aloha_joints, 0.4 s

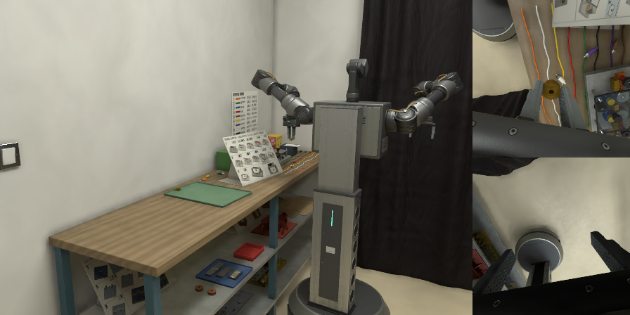R joints 123 28 -121 90 -76 29 148, 567 -273 257, 0 0 -100, 0 -100 0, 110. L joints -7 122 4 137 -64 19 126, 317 463 220, 0 0 -100, 31 95 0, 25. Torso joints 758. Base. Camera -1982 -601 612, 82 53 -20, 54 -84 0
[-0.120, 2.122, 0.074, 2.383, -1.114, 0.324, 2.202, 0.22, 2.146, 0.487, -2.117, 1.571, -1.320, 0.502, 2.578, 1.00, 0.758, 0.000, 0.000, 0.000]

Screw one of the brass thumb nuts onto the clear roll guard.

[-0.144, 2.112, 0.063, 2.331, -1.114, 0.316, 2.220, 0.00, 2.146, 0.486, -2.116, 1.571, -1.320, 0.502, 2.580, 1.00, 0.758, 0.000, 0.000, 0.000]
